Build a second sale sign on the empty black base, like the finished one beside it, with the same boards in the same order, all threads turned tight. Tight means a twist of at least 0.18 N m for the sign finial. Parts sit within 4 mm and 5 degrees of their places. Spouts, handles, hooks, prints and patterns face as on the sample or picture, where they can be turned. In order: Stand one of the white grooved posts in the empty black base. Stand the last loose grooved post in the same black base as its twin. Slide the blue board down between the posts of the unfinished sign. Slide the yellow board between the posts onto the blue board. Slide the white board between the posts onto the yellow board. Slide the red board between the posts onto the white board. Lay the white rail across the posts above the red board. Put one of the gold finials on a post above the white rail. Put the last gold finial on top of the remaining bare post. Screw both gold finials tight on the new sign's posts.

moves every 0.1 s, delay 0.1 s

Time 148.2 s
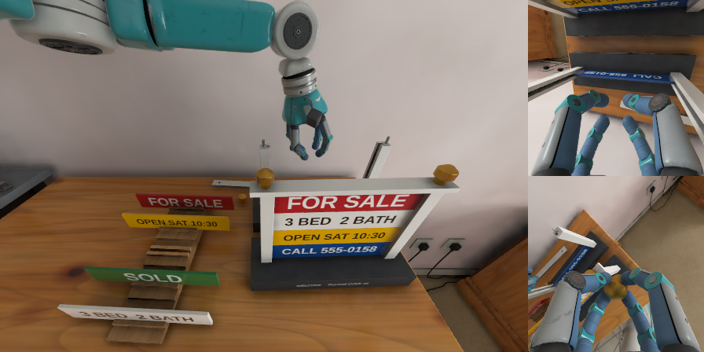C537 R584521291509589544500545410021t500483622i517500623m500518623r483500623e632485218 L528546339528596501435520426028t500520623i520500623m500479623r480500623e442490322 E526537

Ri485497493m499483491r515497493 L457467494499501498500
Ri485497493m499483491r515497493 L451479493499501498500e449485496
Ri485497493m499483491r515497493 L448492493500502498500
Ri485497492m499483491r515497493 L447507492
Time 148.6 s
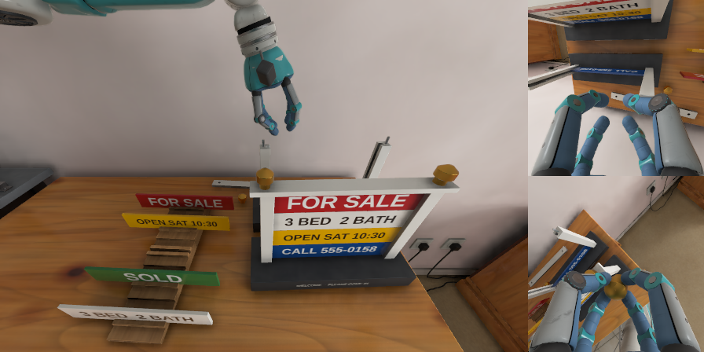C537 R584521291509589544500545411021t500483622i517500623m500518623r483500623e632485218 L507533337532595501435522428028t500520623i520500623m500479623r480500623e416482321 E526537

Ri485497492m499483491r515497493 L449517492499501498500
Ri485497492m499483491r515497493 L452524492499501498500
Ri485497493m499483491r515497493 L454529492500501498500
Ri485497493m499483491r515497493 L456531491500502498500
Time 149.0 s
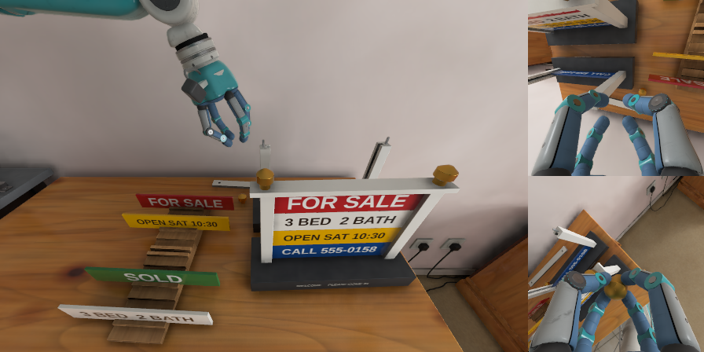C537 R584521291509589544500545410021t500483622i517500623m500518623r483500623e632485218 L486541334534594500434524429028t500520623i520500623m500479623r480500623e396483312 E526537

Ri485497493m499483491r515497493 L456532491500502498500
Ri485497492m499483491r515497493 L456532490500501498500
Ri485497492m499483491r515497493 L457532489500501498500
Ri485497492m499483491r515497493 L457532489500501498500
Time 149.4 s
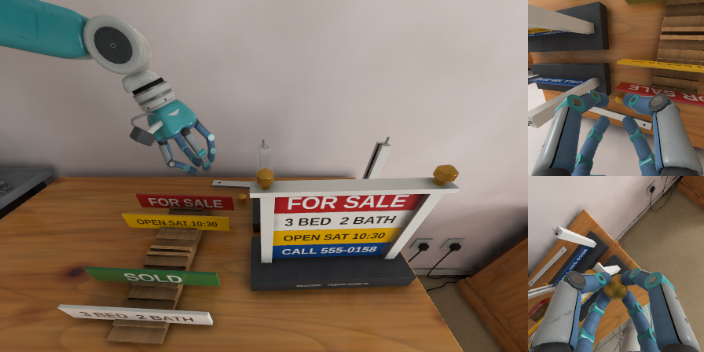C537 R584521291509589544500545410021t500483622i517500623m500518623r483500623e632485218 L467556330537593499433526430028t500520623i520500623m500479623r480500623e383482302 E526537

Rt500510495i485497493m499483491r515497493 L458532489500501498500
Ri485497493m499483491r515497493 L461530489500501498500
Rt500511495i485497493m499483491r515497493 L466527490
Ri485497492m499483491r515497493 L476519492500500499500
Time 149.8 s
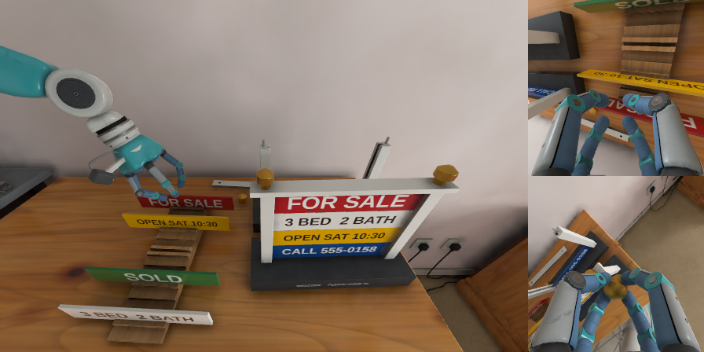C537 R584521291509589544500545411021t500483623i517500623m500518623r483500623e632485218 L451568326539592499433528431028t500520623i520500623m500479623r480500623e377481295 E526537

Ri485497492m499483491r515497493 L487512495
Ri485497493m499483491r515497493 L495505498
Ri485497493m499483491r515497493
Ri485497493m499483491r515497493
